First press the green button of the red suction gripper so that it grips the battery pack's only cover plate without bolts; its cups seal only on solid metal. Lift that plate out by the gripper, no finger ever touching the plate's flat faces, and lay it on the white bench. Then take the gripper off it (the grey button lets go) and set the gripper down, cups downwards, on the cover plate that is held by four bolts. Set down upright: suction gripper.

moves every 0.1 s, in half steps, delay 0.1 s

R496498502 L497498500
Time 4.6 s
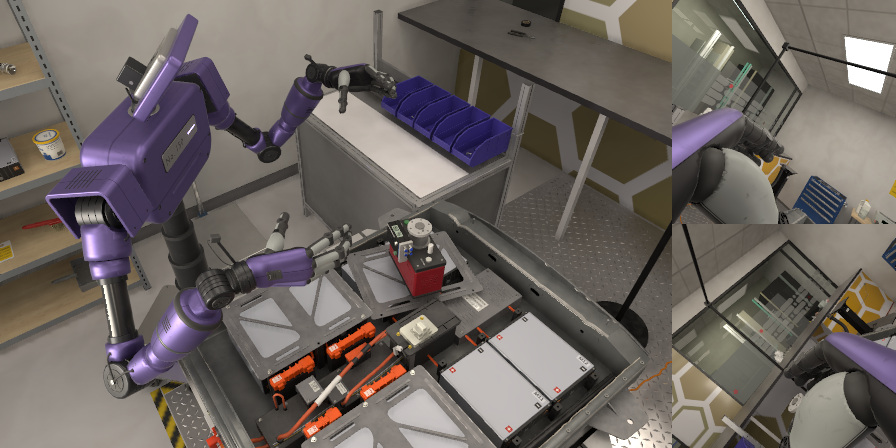C543 R471751516541505591591493460168t526482716i537682718m507683719r478684713l451681680e324839451 L517744686521517404408536487168t526518716i537318718m507317719r478316713l451319680e397844755

R497498500
Li501500500m501500500r500518502l500504502
Li503500500m502500500r501572489l503539511
Li504500500m503500500r503601448l510593492
Lm503500500r504582408l513603442
Lr504535428l508561421
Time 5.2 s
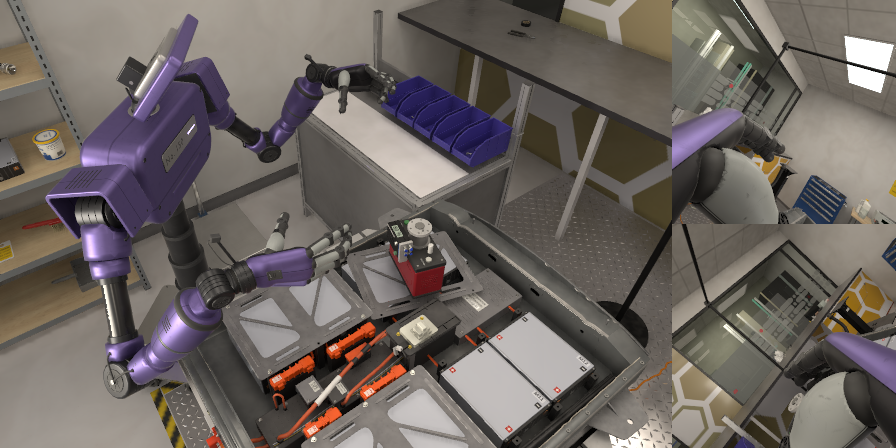C543 R471751516541505591591493460168t526482716i537682718m507683719r478684713l451681680e324839451 L517744686521517404408536487168t526518716i540318718m509317719r478396694l455373690e398844755

Ll502513442
Ll500498480
Lt500499500i501502501m500501500r500499493l501498492
R500498484500502500500 L501500490503500500500t500491502i500512501m500509500
R509498463500506500500 L509504474506500500500t500486502i500514501m500512500r500499495
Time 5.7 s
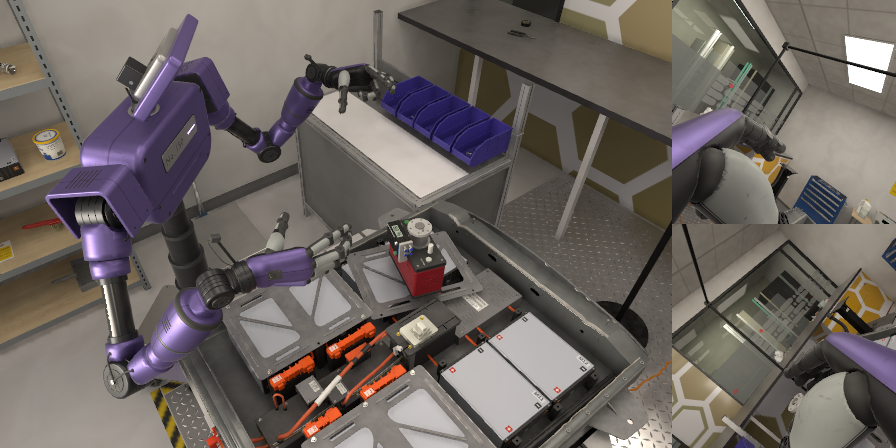C543 R471751516541505591591493460168t526482716i537682718m507683719r478684713l451681680e324839451 L517744686521517404408536487168t526519716i541318719m511317719r482431621l463433608e398844755

R515498437500510500500 L518506455510502498500t500487501i500511499m500512500
R522498416500514500500 L523506443513502498500i500510499m500512500
R523498406500516500500e511492494 L525508437516500500500i500512500m500512500
R521498402500516500500e512494495 L526510433516498500500i500513500m500512500
R518498399501516498500 L529510430517498499500t500496498i500513500m500512500
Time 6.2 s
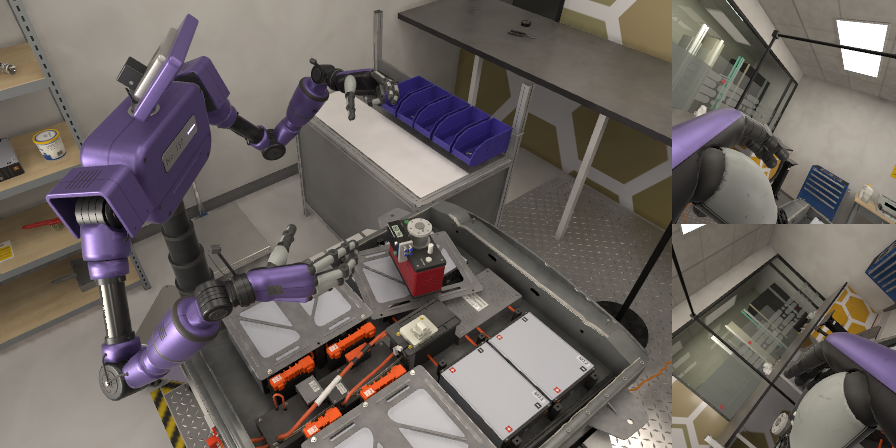C543 R477751498550505587587493451168t526481716i537682718m507683719r478684713l451681680e322836448 L523748674518527406408537493136t526502719i541341719m511338719r483430616l463432605e405839755

R517498398501518498500 L532512427517498499500t500490500i500512500m500512500
R514500398500518500500 L530510426515498497500t500488500i500506500m500512500e556478463
R508498399500518500500 L529510427515498497500t500488500i500505500m500505500e555478458
R501498398500518500500 L530510426517498499500t500489500m500505500e555476458
R494500397500518500500 L531510424518498497500t500489500e555474455
